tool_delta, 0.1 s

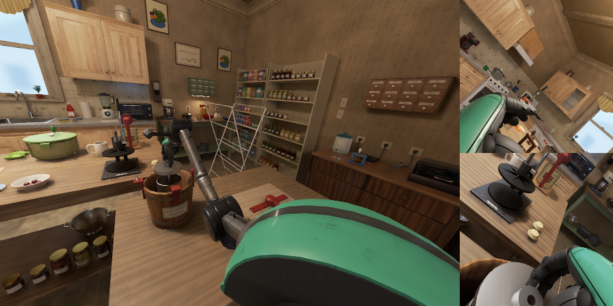R -252 295 624, -7 99 7, -59 -10 80, 26, tips 16 24 124, 24 67 125, 7 64 125, -10 43 56, -22 42 51. L -561 141 -64, -45 -9 89, 85 25 46, 96, tips 15 12 123, 21 -106 124, 4 -106 125, -13 -107 122, -28 -104 102. Base. Head -60 18. Camera 1386, 2 35 94, 100 -7 0

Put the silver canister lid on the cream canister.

R500500502500500500486t503529490i497485496m499488494r500500500l501499501 L500500500 B500500500 E501500
